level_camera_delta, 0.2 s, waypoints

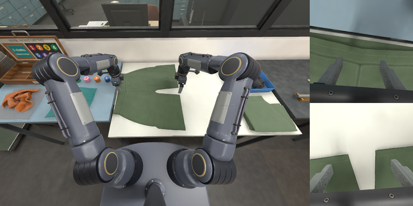R 180 627 543, 0 100 0, -4 0 -100, 110. L -254 628 533, 0 100 0, -8 0 100, 69. Base. Head 0 58. Camera 1473, 0 85 53, 100 0 0

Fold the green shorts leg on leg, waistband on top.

R490514498501493500500 L500514508500507500500 B500499500 E500500
